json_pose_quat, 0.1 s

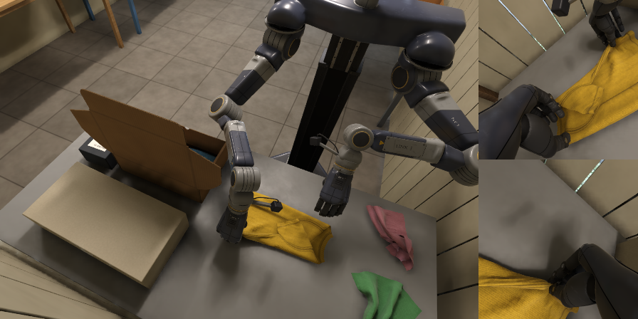R 626 -119 820, -21 0 -98, 98 0 -21, 0, tips 15 40 124, 22 50 126, 2 47 125, -13 47 122, -28 49 110. L 457 87 901, 0 0 -100, -100 1 0, 25, tips 15 -27 124, 21 -66 125, 4 -67 125, -12 -66 122, -27 -69 109. Base. Camera 912 -22 1642, -55 -21 -81, -40 92 4
{"right": {"position": [0.626, -0.119, 0.820], "rotation": [0.076, -0.703, -0.703, 0.073], "gripper": 0.000, "thumb": [0.015, 0.040, 0.124], "index": [0.022, 0.050, 0.126], "middle": [0.002, 0.047, 0.125], "ring": [-0.013, 0.047, 0.122], "little": [-0.028, 0.049, 0.110]}, "left": {"position": [0.457, 0.087, 0.901], "rotation": [0.000, -0.705, 0.709, -0.001], "gripper": 0.025, "thumb": [0.015, -0.027, 0.124], "index": [0.021, -0.066, 0.125], "middle": [0.004, -0.067, 0.125], "ring": [-0.012, -0.066, 0.122], "little": [-0.027, -0.069, 0.109]}, "base": [0.000, 0.000, 0.000]}

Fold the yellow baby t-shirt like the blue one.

{"right": {"position": [0.623, -0.119, 0.823], "rotation": [0.064, -0.707, -0.702, 0.059], "thumb": [0.020, 0.076, 0.105], "index": [0.019, 0.029, 0.115], "middle": [0.005, 0.037, 0.120], "ring": [-0.013, 0.048, 0.122]}, "left": {"thumb": [0.015, -0.026, 0.125], "middle": [0.004, -0.067, 0.126], "little": [-0.027, -0.068, 0.109]}}
